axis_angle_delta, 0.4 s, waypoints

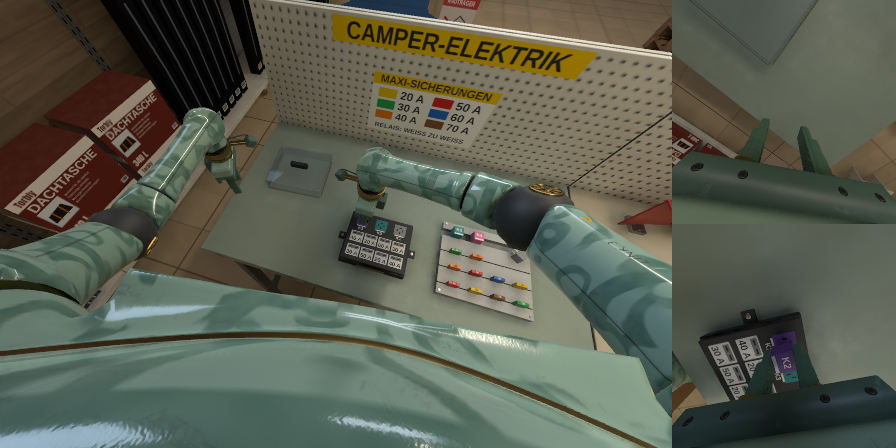R 449 -12 70, 0 1 -100, 99 -14 0, 27. L 482 384 96, 0 0 -100, -93 -37 0, 40. Base. Camera 82 11 686, 47 8 -88, 17 -99 0

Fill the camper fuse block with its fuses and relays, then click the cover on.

right position: 0.0 -0.1 -0.1; rotation: -0.05 -0.87 -0.49 0.2; gripper: 0.0
left position: 0.0 0.0 0.0
base: 0.0 0.0 0.0
